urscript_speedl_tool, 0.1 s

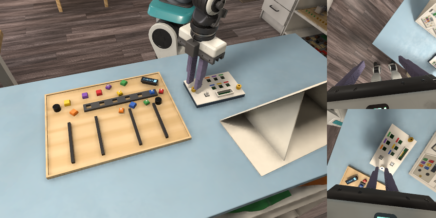R 110 495 536, 0 100 0, 66 0 -75, 22. L 520 319 902, 0 100 0, -41 0 -91, 128. Base. Camera 552, 2 76 65, 100 -3 0

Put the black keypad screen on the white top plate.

speedl(in_tool([-0.031, -0.061, -0.059, -0.01, -0.01, -1.05]), a=5) # right
rq_move(195) # right
speedl(in_tool([0.000, 0.000, 0.000, 0.00, 0.00, 0.00]), a=5) # left
rq_move(0) # left
set_base([0.000, 0.000, 0.00])
